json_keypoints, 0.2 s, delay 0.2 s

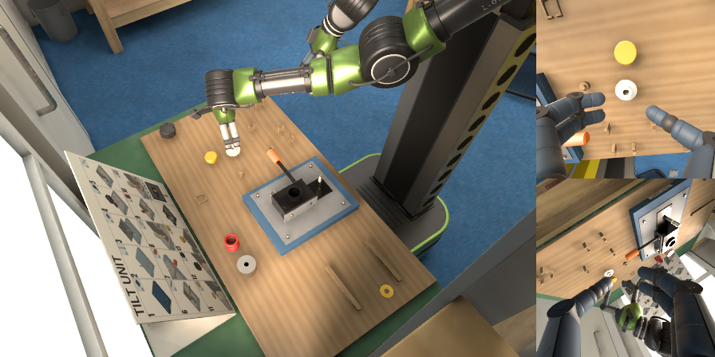R 334 -139 196, 62 24 -74, 19 88 44, 33, tips 0 -26 146, 12 24 146, -12 24 147. L 550 -189 87, 1 4 -100, -27 -96 -4, 47, tips 0 33 129, 12 -32 131, -12 -32 131. Base. Camera 793 457 886, -27 -49 -83, -85 53 -4
{"right": {"points": [258.9, -167.0, 285.5, 328.8, -161.9, 184.5, 339.0, -115.2, 208.0], "thumb": [0.0, -26.0, 145.6], "index": [11.5, 24.2, 146.4], "middle": [-11.5, 24.4, 146.7]}, "left": {"points": [548.3, -193.9, 207.0, 540.6, -222.0, 85.7, 558.6, -157.0, 88.4], "thumb": [0.0, 32.8, 129.3], "index": [11.5, -31.9, 130.8], "middle": [-11.5, -31.7, 130.8]}, "base": [0.0, 0.0, 0.000]}

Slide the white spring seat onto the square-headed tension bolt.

{"right": {"points": [259.0, -166.8, 245.1, 328.8, -161.8, 144.0, 339.1, -115.0, 167.5], "thumb": [0.0, -26.1, 145.5], "index": [11.5, 24.0, 146.3], "middle": [-11.5, 24.5, 146.7]}, "left": {"points": [548.0, -194.3, 166.8, 540.5, -222.2, 45.5, 558.5, -157.3, 48.2], "thumb": [0.0, 32.9, 129.3], "index": [11.5, -32.2, 130.5], "middle": [-11.5, -31.9, 130.5]}, "base": [0.0, 0.1, 0.000]}
